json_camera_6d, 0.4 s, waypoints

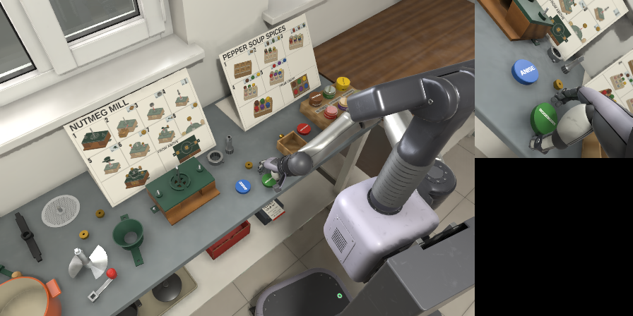R 110 70 1207, 0 61 79, -63 -62 47, 67, tips 13 0 104, 20 79 105, 5 79 105, -8 34 55. Base. Camera 1019, 0 -61 -79
{"arm": {"position": [0.110, 0.070, 1.207], "rotation": [-0.776, 0.500, -0.385, -0.631, -0.615, 0.473], "gripper": 0.067, "thumb": [0.013, 0.000, 0.104], "index": [0.020, 0.079, 0.105], "middle": [0.005, 0.079, 0.105], "ring": [-0.008, 0.034, 0.055]}, "base": [0.000, 0.000, 0.000]}

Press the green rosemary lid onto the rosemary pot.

{"arm": {"position": [0.110, 0.073, 1.211], "rotation": [-0.776, 0.500, -0.384, -0.630, -0.616, 0.472], "gripper": 0.061, "thumb": [0.013, 0.006, 0.104], "index": [0.020, 0.074, 0.105], "middle": [0.005, 0.075, 0.105], "ring": [-0.008, 0.034, 0.055]}, "base": [0.000, 0.000, 0.000]}
